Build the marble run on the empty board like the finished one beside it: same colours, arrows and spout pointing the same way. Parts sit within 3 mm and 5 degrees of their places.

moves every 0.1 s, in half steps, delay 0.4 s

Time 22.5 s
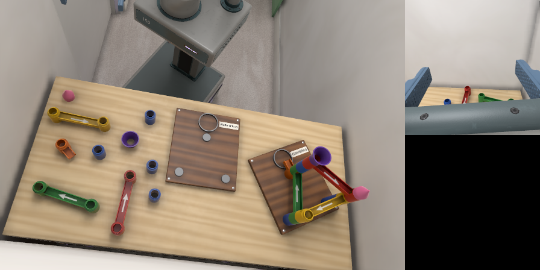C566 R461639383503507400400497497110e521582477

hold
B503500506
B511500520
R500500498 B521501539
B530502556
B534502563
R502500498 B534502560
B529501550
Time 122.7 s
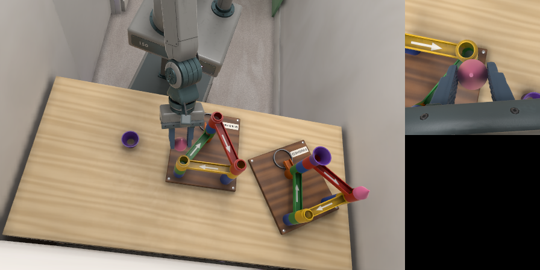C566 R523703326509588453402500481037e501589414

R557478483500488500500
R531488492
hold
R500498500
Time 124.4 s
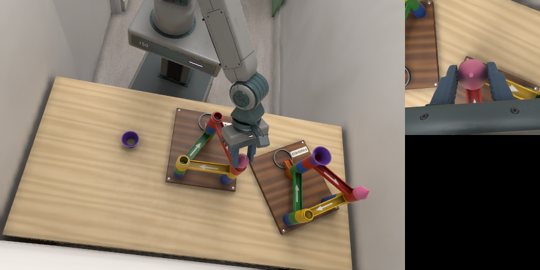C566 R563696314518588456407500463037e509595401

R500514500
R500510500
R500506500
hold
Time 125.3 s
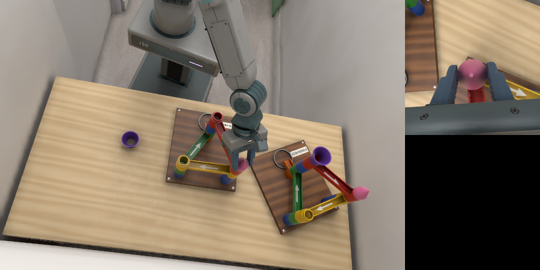C566 R564702314518588455407500463037e512598397

hold
R500500500
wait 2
R498474500500500500520
R494446502
R471430510500504500500
R445440519500508500500
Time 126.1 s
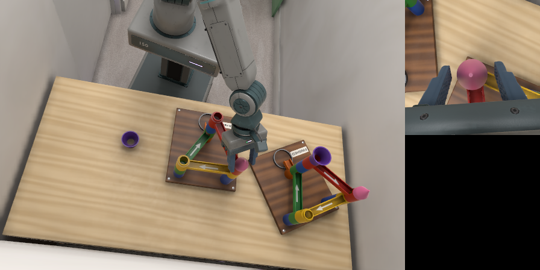C566 R564702314518588455407500463056e512598397

R418476525500512500500
R402516530502514502500
R400544532502514500500
R402552530502514500500
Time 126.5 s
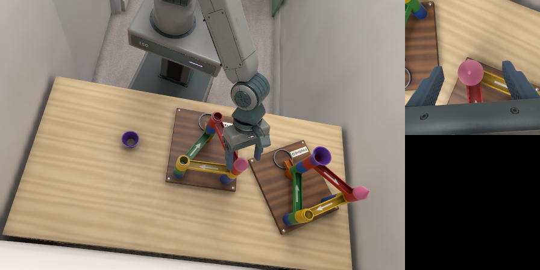C566 R562693314517588455407500464076e508595402

R402554530502514500500
R402554530500514502500
R402556532500516502500
R406554532502516500500
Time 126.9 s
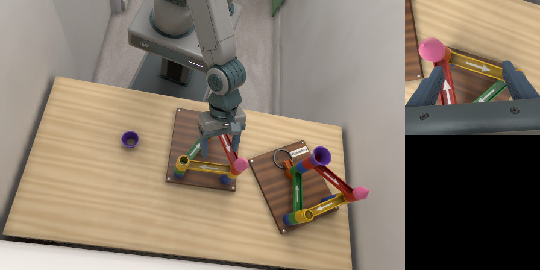C566 R543694320513588454404500472076e503590411

R406554532502514500500
R404554532502514500500
R404554532500514500500
R404554532500516500500
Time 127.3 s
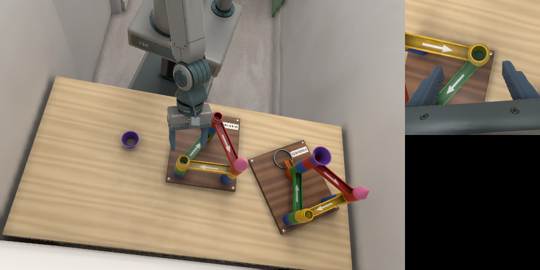C566 R523705327508588453402499483076e501590413

R406554532500514500500
R410550531502514500500e484520465
R424540524502512500500e478520471
R445530517500508502500e481516477
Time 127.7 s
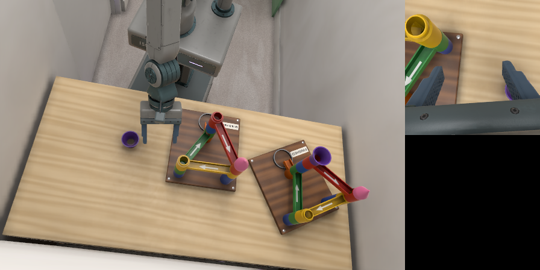C566 R503717334503589454400500493076e500591410

R473516510500504502500e493508488
hold
hold
hold
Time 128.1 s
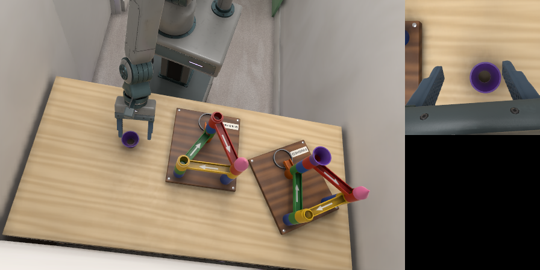C566 R485727340499589454400500503076e498595404

R500522500
R500544500
R502564498
R500570498
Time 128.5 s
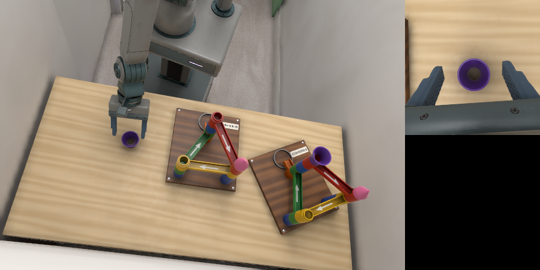C566 R481729342497589454400499504076e497596402

R500562500
R500548500
R500524502
R500508502
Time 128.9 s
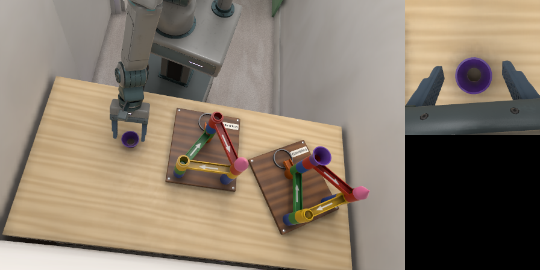C566 R482737341497589454400499504076e499601394

hold
hold
R500500500500500500477
hold
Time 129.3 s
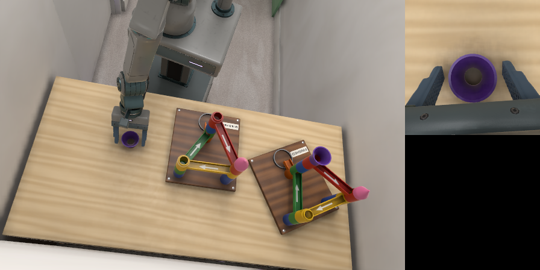C566 R481747341497589454400499504076e501609384

R500500500
R500500500500500500494
hold
hold
